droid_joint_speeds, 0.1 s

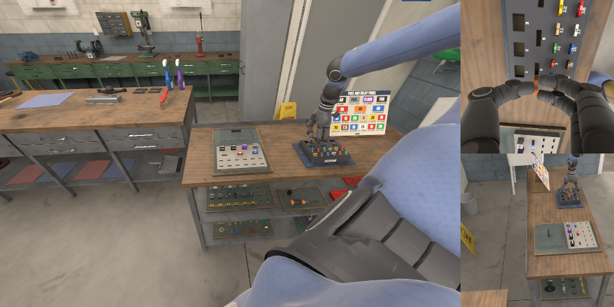R joints 10 123 -41 108 -52 21 -47, 425 -834 100, 3 -1 -100, -84 54 -3, 2, tips 0 -15 158, 15 10 160, -15 10 160. Torso joints 646. Base. Head -37 40. Camera 120 -61 611, 61 -46 -65, -61 -80 0

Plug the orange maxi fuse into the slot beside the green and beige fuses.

[-0.04, 0.02, -0.23, -0.33, 0.02, 0.27, -0.35, 1.00, 0.000, 0.000, 0.000, 0.000, 0.000, 0.000, 0.000, 0.000, 0.000, 0.000, 0.000, 0.000, 0.00, 0.00, 0.00]
